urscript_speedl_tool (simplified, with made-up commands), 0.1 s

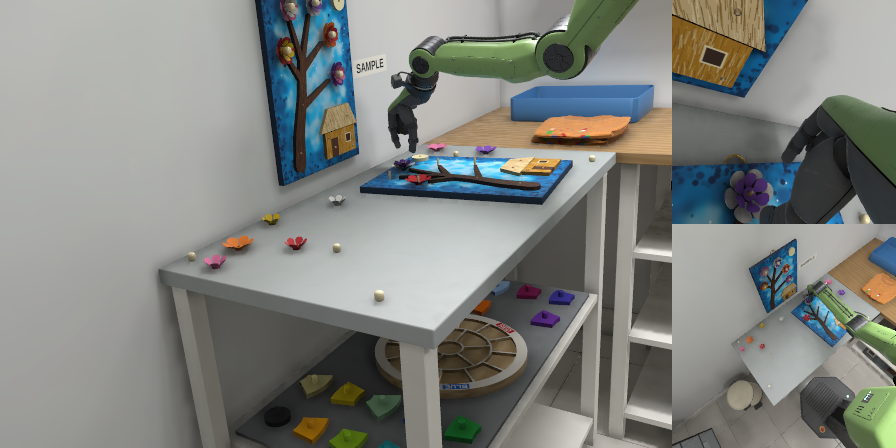R 126 309 1432, 2 100 1, -42 0 91, 30, tips 15 16 124, 15 78 125, 7 44 74, -10 40 66. Base. Camera 379, -3 32 95, 100 10 0

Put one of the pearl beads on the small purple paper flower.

speedl(in_tool([-0.187, 0.117, -0.031, 0.00, 0.00, 0.56]), a=5)
rq_move(204)
set_thumb([0.000, 0.000, 0.000])
set_index([0.000, 0.000, 0.000])
set_middle([0.000, 0.000, 0.000])
set_ring([0.000, 0.000, 0.000])
set_base([0.000, 0.000, 0.00])
